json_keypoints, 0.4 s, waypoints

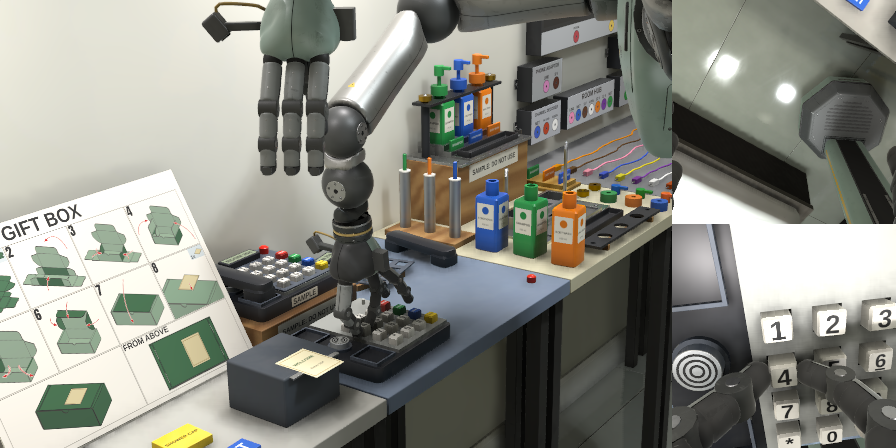R 505 -97 52, -6 -9 -99, -47 -88 11, 14, tips 0 -17 145, 23 93 137, 0 15 147, -23 93 136. L 479 412 471, 0 0 -100, 0 -100 0, 126, tips 0 76 145, 23 -74 147, 0 -74 147, -23 -74 147. Base. Camera 262 1490 743, 16 -94 -31, -99 -16 -3
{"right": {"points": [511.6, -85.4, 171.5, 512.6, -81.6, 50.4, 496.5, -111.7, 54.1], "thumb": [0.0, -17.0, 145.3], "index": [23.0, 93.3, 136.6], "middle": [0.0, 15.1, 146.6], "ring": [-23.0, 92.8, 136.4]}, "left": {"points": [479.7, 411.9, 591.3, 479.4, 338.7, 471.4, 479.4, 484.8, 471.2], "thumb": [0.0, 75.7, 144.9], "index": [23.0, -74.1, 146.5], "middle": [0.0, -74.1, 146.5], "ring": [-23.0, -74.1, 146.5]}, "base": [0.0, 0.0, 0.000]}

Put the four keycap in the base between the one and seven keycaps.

{"right": {"points": [511.5, -85.0, 171.0, 513.3, -79.9, 49.7, 495.7, -112.7, 53.8], "thumb": [0.0, -18.2, 145.1], "index": [23.0, 93.8, 136.0], "middle": [0.0, 16.7, 146.4], "ring": [-23.0, 93.4, 136.0]}, "left": {"points": [479.5, 410.9, 591.6, 479.4, 337.9, 471.6, 479.4, 484.0, 471.6]}, "base": [0.1, 0.1, 0.001]}
